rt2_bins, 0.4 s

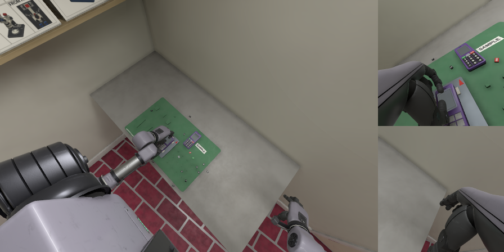R 428 -319 131, 0 0 -100, 100 0 0, 96, tips 15 -12 123, 26 105 124, 5 106 125, -16 106 122, -40 102 103. L 297 317 43, 1 -5 -100, -99 -11 0, 6, tips 16 -31 108, 22 -60 109, 5 -43 69, -11 -40 62, -27 -38 56. Base. Head 45 68. Camera 201 40 889, 27 27 -92, 70 -71 0

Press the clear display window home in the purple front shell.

0 128 128 128 128 128 128 0 128 128 128 128 128 128 128 128 128 128 128 128 128 128 128 128 128 119 128 128 128 237 128 128 128 128 127 128 128 129 131 128 128 129 128 129 131 128 128 128 128 128
